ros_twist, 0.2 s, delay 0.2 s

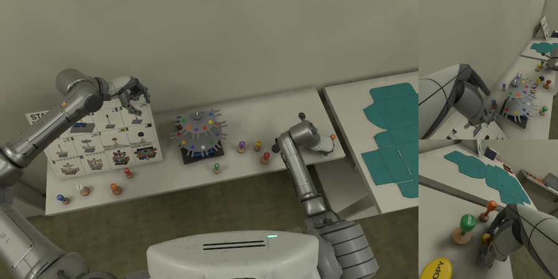R 478 -539 3, 12 -5 -99, -34 -94 1, 15, tips 16 29 122, 18 73 124, 7 47 80, -11 44 71. L 650 107 318, -30 -34 -89, -76 64 1, 21, tips 14 -25 134, 16 -77 135, 7 -47 80, -11 -44 71. Base. Camera 81 28 1144, 43 -11 -90, -25 -97 0

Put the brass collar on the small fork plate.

right_twist: {linear: {x: 0.000, y: 0.000, z: 0.000}, angular: {x: 0.00, y: 0.00, z: 0.00}}
right_gripper: {position: 0.009}
right_thumb: {thumb_x: -0.003, thumb_y: 0.000, thumb_z: -0.007}
right_index: {index_x: 0.002, index_y: -0.001, index_z: -0.007}
right_middle: {middle_x: 0.000, middle_y: -0.002, middle_z: -0.006}
right_ring: {ring_x: 0.000, ring_y: 0.000, ring_z: -0.008}
left_twist: {linear: {x: 0.000, y: 0.000, z: 0.000}, angular: {x: 0.00, y: 0.00, z: 0.00}}
left_gripper: {position: 0.021}
left_thumb: {thumb_x: 0.000, thumb_y: 0.000, thumb_z: 0.000}
left_index: {index_x: 0.000, index_y: 0.000, index_z: 0.000}
left_middle: {middle_x: 0.000, middle_y: 0.000, middle_z: 0.000}
left_ring: {ring_x: 0.000, ring_y: 0.000, ring_z: 0.000}
cmd_vel: {linear: {x: 0.000, y: 0.000}, angular: {z: 0.00}}
